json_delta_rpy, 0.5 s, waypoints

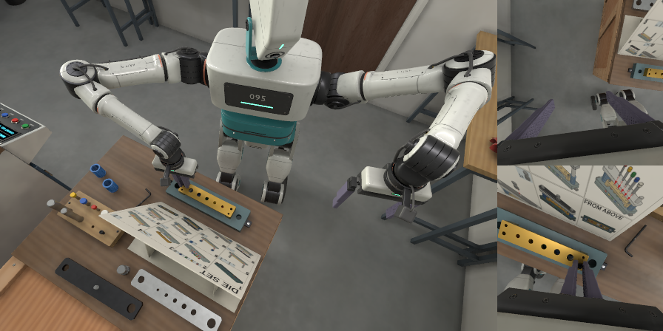R 348 -217 69, 0 0 -100, -2 -100 0, 12. L 407 330 298, 0 0 -100, 0 -100 0, 128. Base. Camera 678 58 910, -47 -6 -88, -19 98 4

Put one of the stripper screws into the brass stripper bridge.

{"right": {"position": {"x": 0.0, "y": 0.0, "z": -1.1}, "rotation": {"roll": 0.0, "pitch": 0.0, "yaw": -55.3}, "grip": 0.00}, "left": {"position": {"x": 0.1, "y": 0.0, "z": 0.2}}, "base": {"forward": -0.2, "left": 0.0, "turn_left": 0.0}}
